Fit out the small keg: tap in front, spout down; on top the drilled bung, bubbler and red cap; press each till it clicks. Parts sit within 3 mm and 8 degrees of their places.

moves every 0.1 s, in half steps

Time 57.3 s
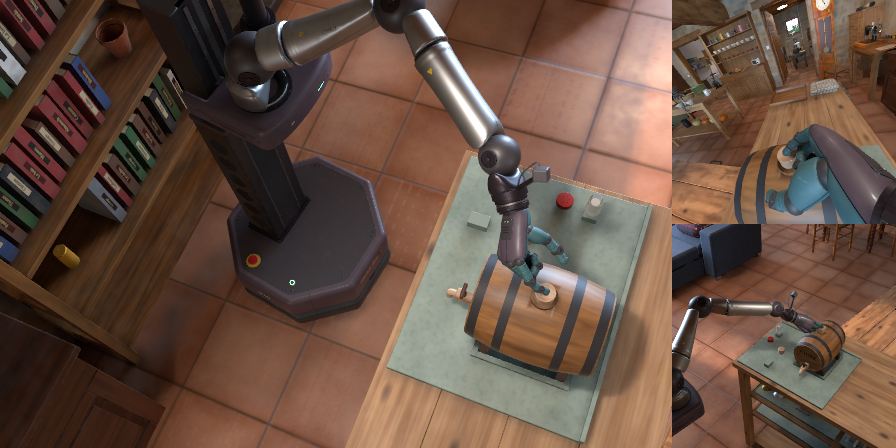C564 R548821366567560455444501417035t515512625i515581625m506543574r490540566l479540559e487773489

R496516499i500501500
R496520499
R498522498
R498526498
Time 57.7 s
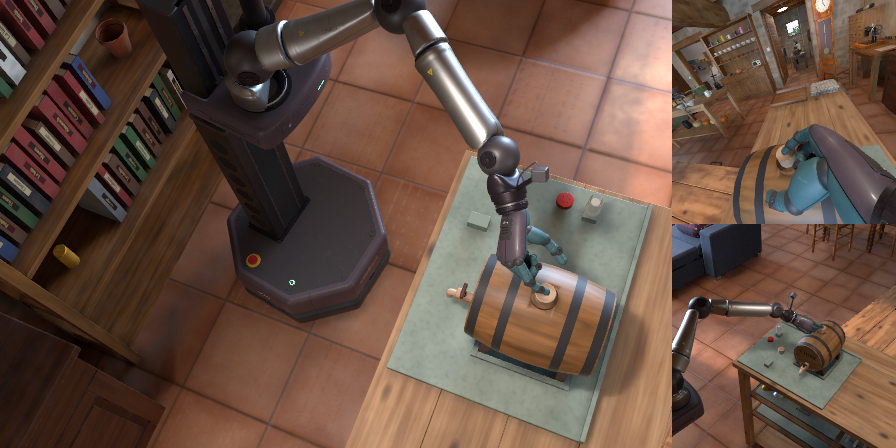C564 R548822366567559455444500417035t515512625i518580625m506543574r490540566l479540559e488775490

R498528498i497502500
R498532498
R499536496i495503500
R501540496i494503500
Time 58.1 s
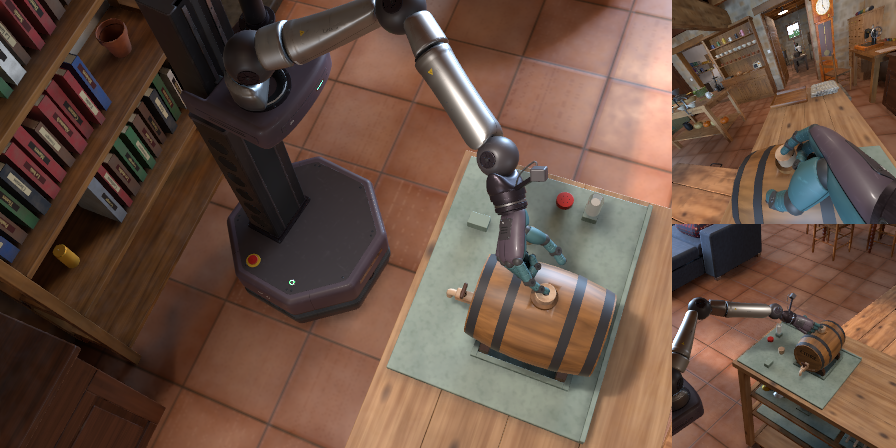C564 R548823367567558454444499417035t515512625i519580625m506543574r490540566l479540559e488776490

R501544496i493503500
R501502496500500500500
R501502494502500500500i492503500
R499502494i492503500
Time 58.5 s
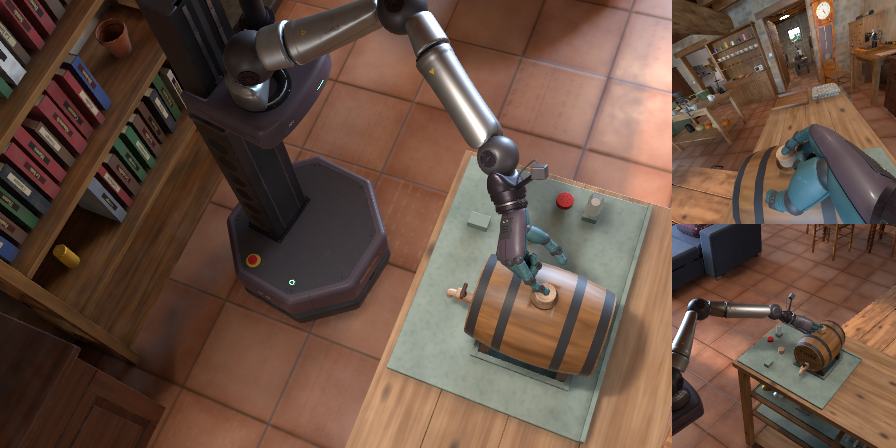C564 R548822367566557452444496417035t515512625i516580626m506543574r490540566l479540559e489778492

Ri494503499
Ri495504499
Ri496504499
R494508499
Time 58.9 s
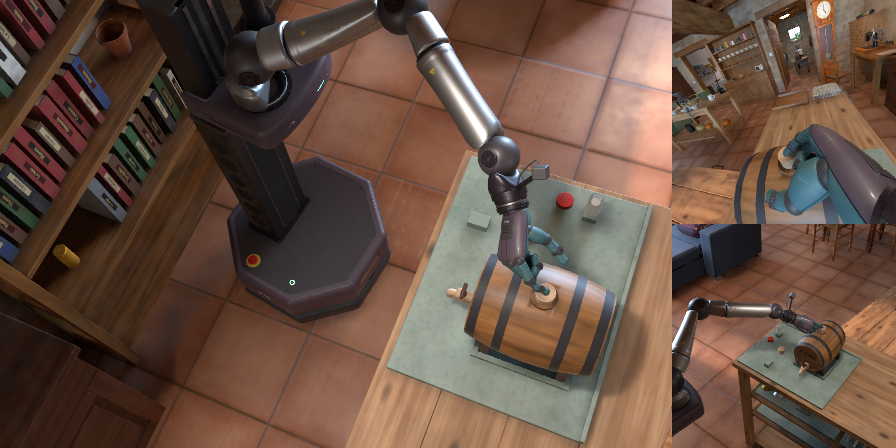C564 R549822366567557453444497417035t515512625i514580625m506543574r490540566l479540559e489777491

R494504499i497504500
R495498497i497504500
R495496497
Ri498504500
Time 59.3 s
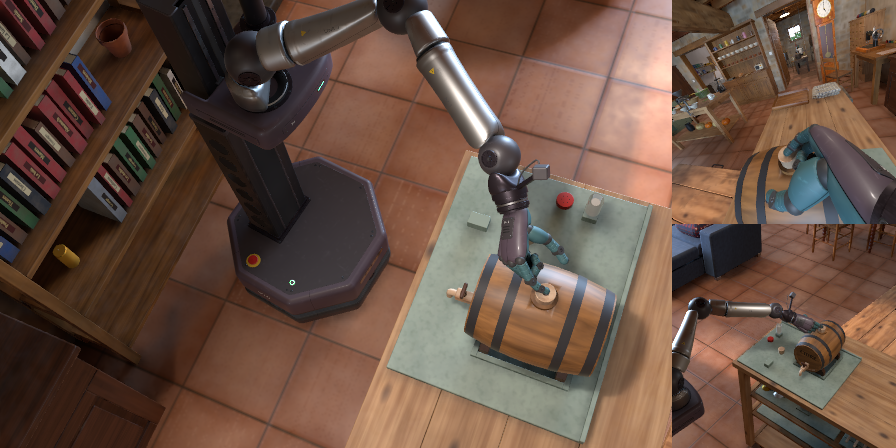C564 R549821367567558453444498417035t515512625i513581625m506543574r490540566l479540559e488776491

Ri499504500
hold
Ri500504500
hold
R487496505
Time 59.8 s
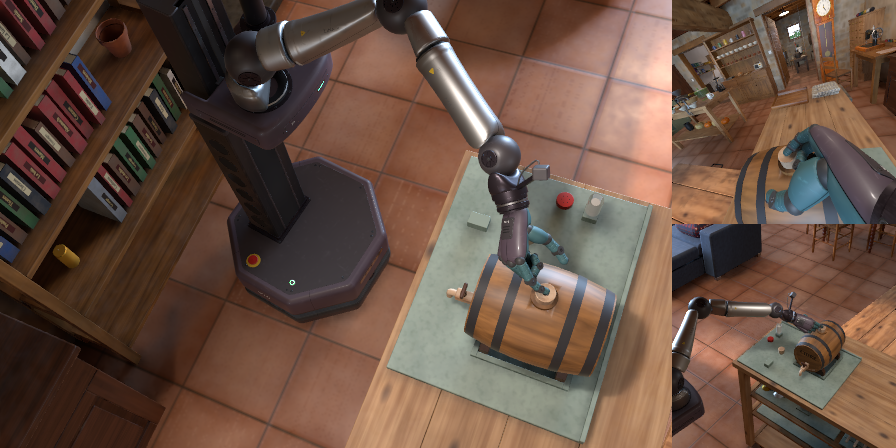C564 R549821366567558454444498417036t515512625i514581626m506543574r490540566l479540559e488775491

R477490520i500504500
R476496544500498500500
R489512571502492500500i500503499
R510532588502488500500i500500499
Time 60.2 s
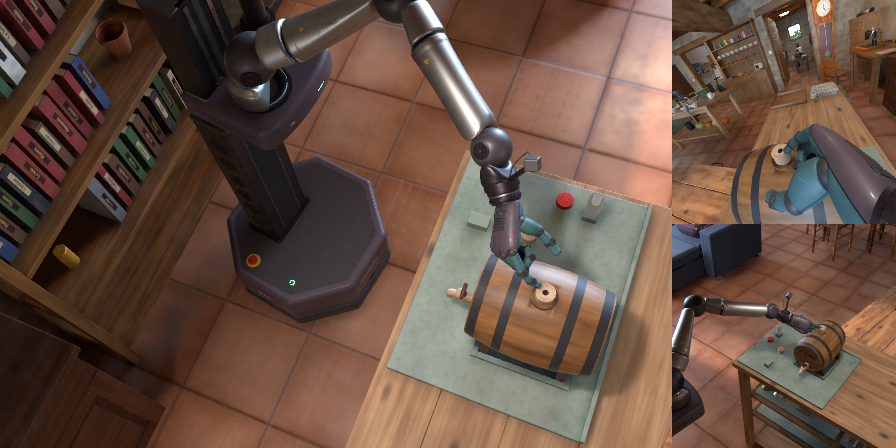C564 R546821372567558455445498416038t515512625i514586625m506543574r490540566l479540559e487772497

R526550596502484500500i501497500
R535558595502482500500i501497501
R538562596502482500500
R538562596500482500500i500498500
